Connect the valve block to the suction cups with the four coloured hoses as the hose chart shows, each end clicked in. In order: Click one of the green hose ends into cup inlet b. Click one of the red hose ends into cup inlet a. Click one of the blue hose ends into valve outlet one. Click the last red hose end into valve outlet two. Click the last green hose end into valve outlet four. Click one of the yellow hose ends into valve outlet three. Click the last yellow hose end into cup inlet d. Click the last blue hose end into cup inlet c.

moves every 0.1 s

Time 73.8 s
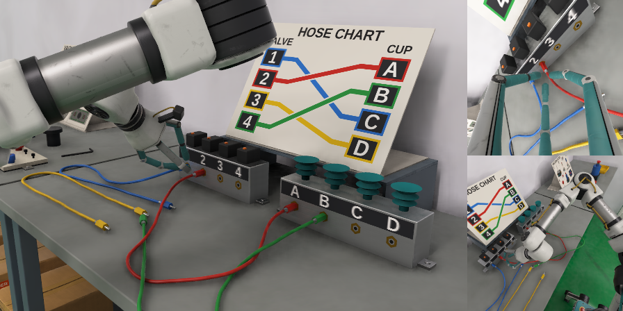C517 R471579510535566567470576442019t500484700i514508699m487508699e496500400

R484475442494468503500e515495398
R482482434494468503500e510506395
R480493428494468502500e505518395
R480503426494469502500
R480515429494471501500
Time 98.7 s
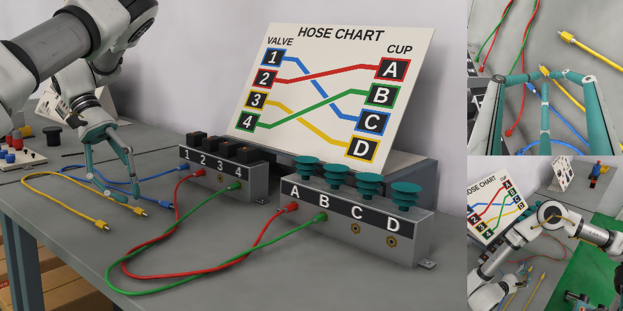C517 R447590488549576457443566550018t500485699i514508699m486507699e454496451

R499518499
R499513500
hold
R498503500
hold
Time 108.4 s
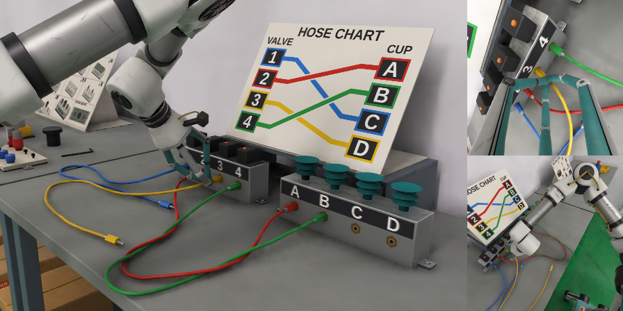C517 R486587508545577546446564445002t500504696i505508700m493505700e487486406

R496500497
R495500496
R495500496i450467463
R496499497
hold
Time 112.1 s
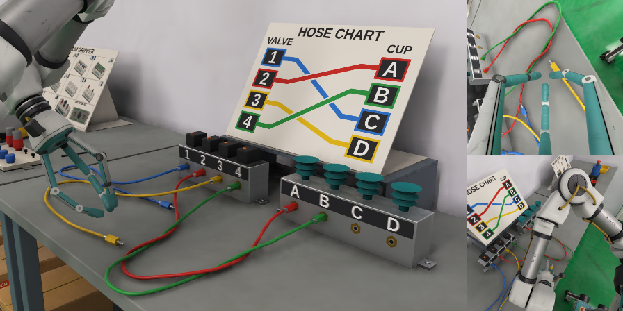C517 R441585457561575474431566529019t500484700i514508699m486508700e456476436

hold
hold
hold
hold
hold
R498504500
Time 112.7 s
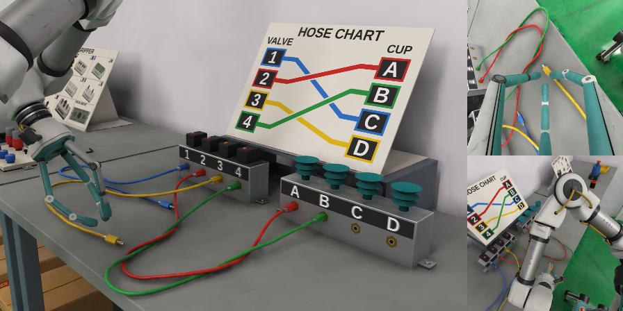C517 R440587455558575470433566534019t500484700i514508699m486508700e456478438

R498510500
R498517501
R499520501
R499518500
R499513500
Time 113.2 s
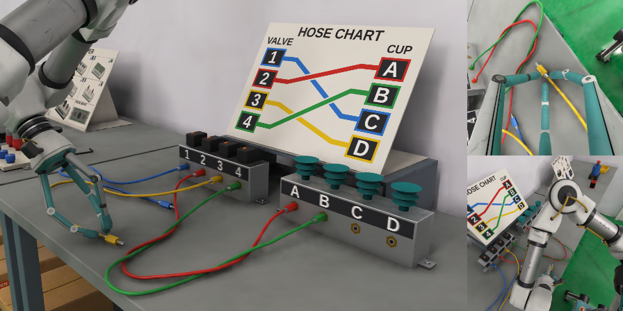C517 R440594455559575470433566534019t500484700i514508699m486508700e456482441

R498507500
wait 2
R499500500
hold
Ri500500501
Rt500504500i498499501m503499500
R499500500t500506500i496498500m505498500
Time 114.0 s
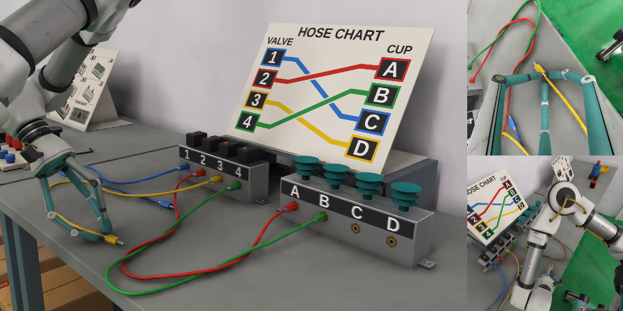C517 R440595455558575470433566534018t500485700i513507699m487507699e456483442

R499501500t500506500i495498500
R499501500t500506500i495498500m504498500
R499501500t500501500i496498500m504498500
Ri495497500m504498500
Rt500501499i494497500m505497500
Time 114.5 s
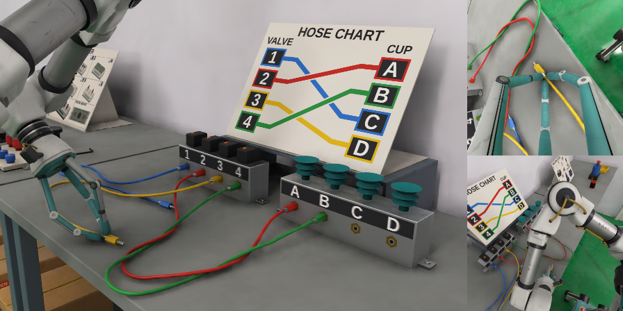C517 R440595455559575470433566534007t500489700i509504700m492505700e455483442

Ri494497499m506497499
Ri493497499
Ri492498499m508498499
Ri496501499
R499500500t500501500i494500498m505500498
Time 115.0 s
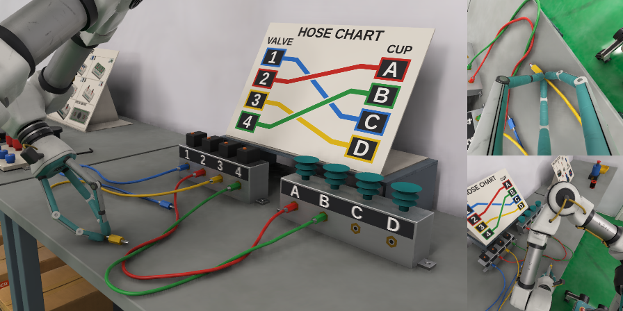C517 R440596455558575470433566534004t500490700i508501701m492501701e456483442

Rt500511496i481493492m517494492
Rt500524489i465484481m533484481
Rt500536481i450475467m548475468
Rt500537480i448474463m551474465
R498494500t500534482
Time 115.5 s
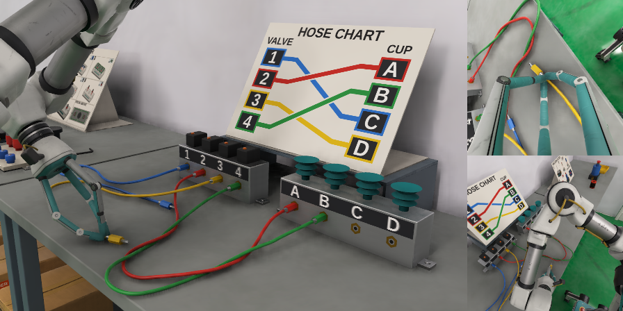C517 R440596455558575470433566534000t500497696i506500700m494500700e456483442

R498487500
R499478500
R499472499
R499471499
R498474500
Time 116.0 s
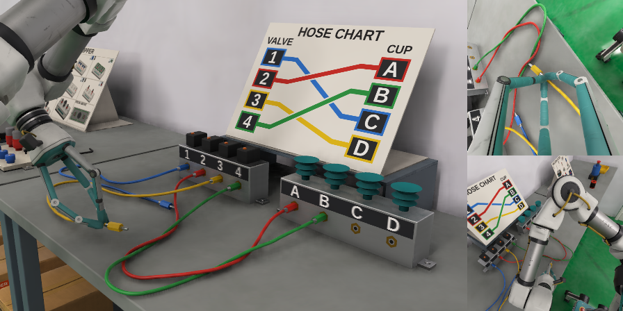C517 R440589455558576470433565535000t500498696i506500700m494501700e456479438

R499481500
hold
hold
hold
hold
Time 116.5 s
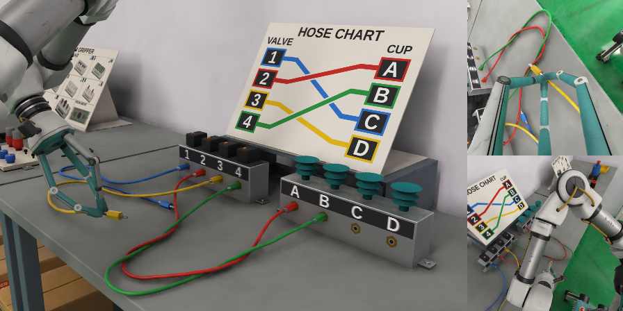C517 R440584455558576470433566534000t500498696i506501700m494501700e457476436

R519487506500499500500
R542475511500498500500
R569464511500495500500
R587460506500492500500
R597462495500489500500
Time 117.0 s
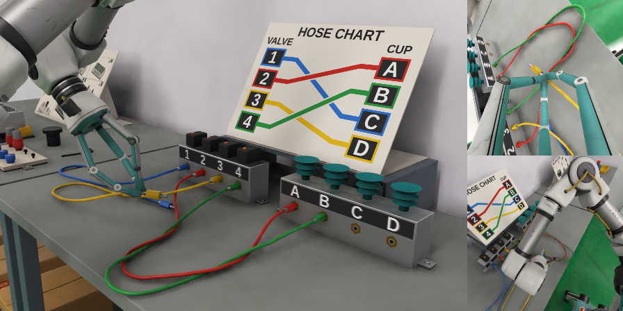C517 R461574459559576473430565531000t500498696i506501700m494501700e466473424

R602467484500487500500e547490413
R601476471501484500500e545498405
R596485463501481500500e544508397
R589495456500479500500e547528391
R582503454500477500500e543543386
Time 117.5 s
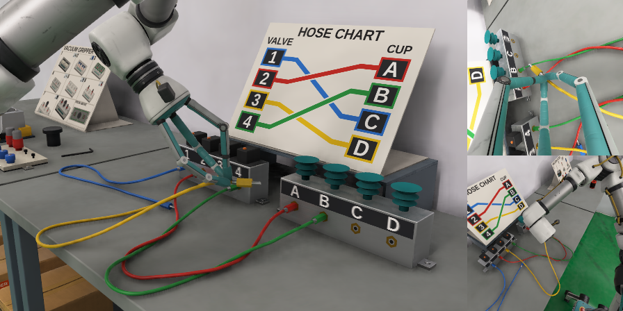C517 R497567450562577486425564517000t500498696i506501700m494501700e484473386

R575509454500475500500e537560384
R568513455500474500500e525568385
R562516457500474500500e515581388
R558519460500473500500e503590395
R554521464500473500500e492592404
